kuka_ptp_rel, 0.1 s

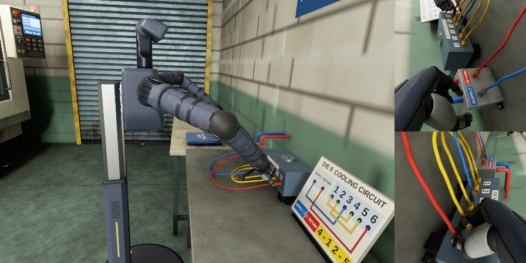R joints 73 56 -112 86 -9 2 33, 604 -277 939, 65 -12 -75, 19 98 1, 0, tips 17 38 124, 18 56 125, 7 44 64, -10 42 57, -22 41 52. L joints 100 50 -132 93 -16 6 52, 628 226 1045, 67 4 -74, -6 100 -1, 19, tips 15 -23 124, 15 -71 126, 6 -44 74, -10 -40 66, -22 -39 59. Torso joints 846. Base. Camera -15 -1165 1459, 26 93 -27, 97 -26 3

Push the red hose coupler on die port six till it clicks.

R: PTP_REL {A1 0.06, A2 0.87, A3 -0.09, A4 1.68, A5 -0.13, A6 -0.89, A7 -0.23}
R: SET_thumb({thumb_x -0.6, thumb_y -4.8, thumb_z 3.1})
R: SET_index({index_x -1.1, index_y 4.8, index_z 3.3})
L: PTP_REL {A1 0.30, A2 0.32, A3 -0.21, A4 0.57, A5 -0.08, A6 -0.25, A7 -0.03}
L: GRIP(19.7)
